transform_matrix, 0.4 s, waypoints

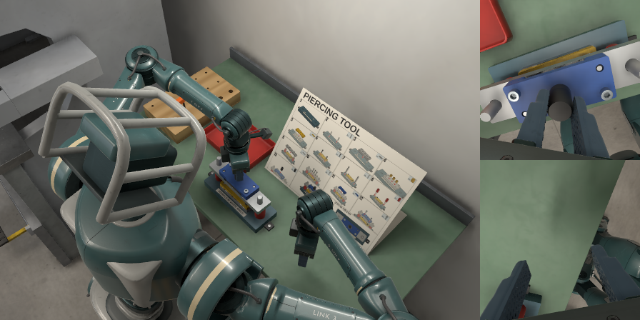R 301 -250 153, 1 -1 -100, -92 -40 0, 66. L 371 38 147, 0 0 -100, -62 -78 0, 24. Base. Camera -148 -455 1160, 44 41 -80, 66 -75 -2
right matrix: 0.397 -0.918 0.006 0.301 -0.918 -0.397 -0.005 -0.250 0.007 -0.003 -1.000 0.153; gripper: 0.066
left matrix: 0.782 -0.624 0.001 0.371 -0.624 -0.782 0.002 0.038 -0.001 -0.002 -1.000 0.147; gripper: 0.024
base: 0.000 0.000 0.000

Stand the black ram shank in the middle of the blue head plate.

right matrix: 0.397 -0.918 0.005 0.302 -0.918 -0.397 -0.005 -0.250 0.006 -0.003 -1.000 0.152
left matrix: 0.315 -0.949 0.000 0.371 -0.949 -0.315 0.003 0.038 -0.003 -0.001 -1.000 0.145; gripper: 0.000
